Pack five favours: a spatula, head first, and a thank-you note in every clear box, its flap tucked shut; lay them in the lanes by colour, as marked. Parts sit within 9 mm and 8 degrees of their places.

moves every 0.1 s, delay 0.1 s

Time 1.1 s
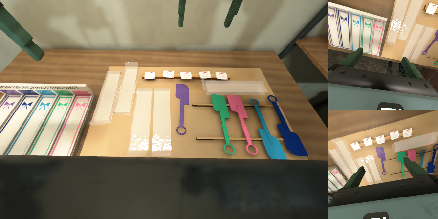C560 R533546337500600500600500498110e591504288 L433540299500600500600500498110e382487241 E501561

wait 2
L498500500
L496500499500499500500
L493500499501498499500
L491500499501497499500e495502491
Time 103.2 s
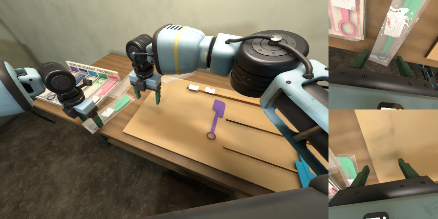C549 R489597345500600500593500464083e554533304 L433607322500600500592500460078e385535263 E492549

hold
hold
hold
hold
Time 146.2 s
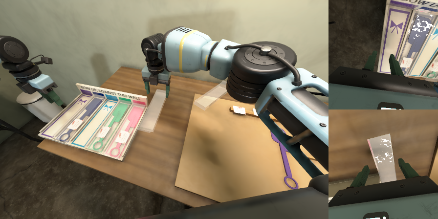C549 R499600358501600499596499473083e553537305 L394594338499600500593501464035e384533262 E492549

hold
hold
hold
hold
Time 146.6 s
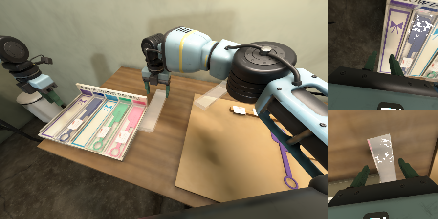C549 R499600358501600499596499473083e553537305 L394594338499600500593501464035e384533262 E492549

hold
hold
hold
hold
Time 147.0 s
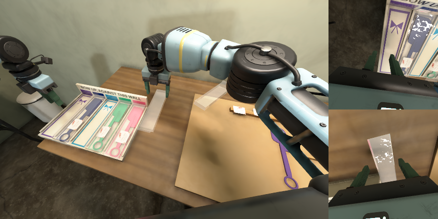C549 R499600358501600499596499473083e553537305 L394594338499600500593501464035e384533262 E492549

hold
hold
hold
hold
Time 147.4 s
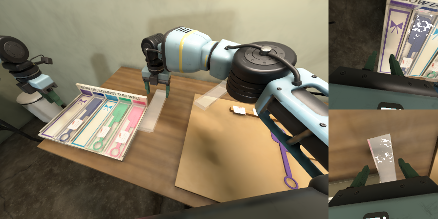C549 R499600358501600499596499473083e553537305 L394594338499600500593501464035e384533262 E492549

hold
hold
hold
hold
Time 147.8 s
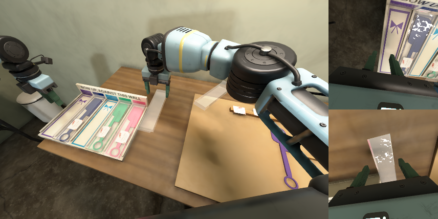C549 R499600358501600499596499473083e553537305 L394594338499600500593501464035e384533262 E492549

hold
hold
hold
hold
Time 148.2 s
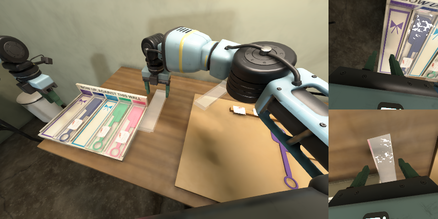C549 R499600358501600499596499473083e553537305 L394594338499600500593501464035e384533262 E492549

hold
hold
hold
hold
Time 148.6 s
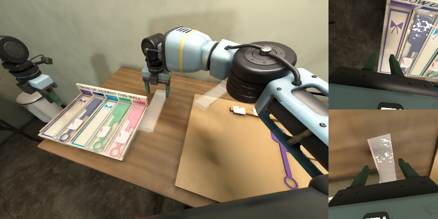C549 R499600358501600499596499473083e553537305 L394594338499600500593501464035e384533262 E492549

hold
hold
hold
hold
